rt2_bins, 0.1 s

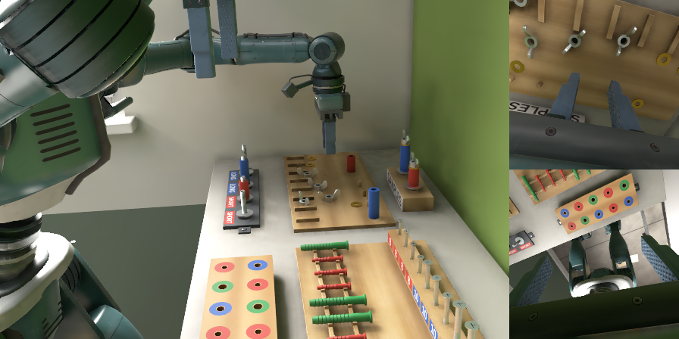R 349 -50 1229, 0 0 -100, 0 -100 0, 110. L 444 462 944, 0 -1 -100, -17 98 -1, 36. Base. Camera 512 -681 1333, -19 92 -36, 98 18 -7

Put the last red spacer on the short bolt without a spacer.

0 128 128 128 128 128 128 0 136 141 126 128 128 128 173 128 128 128
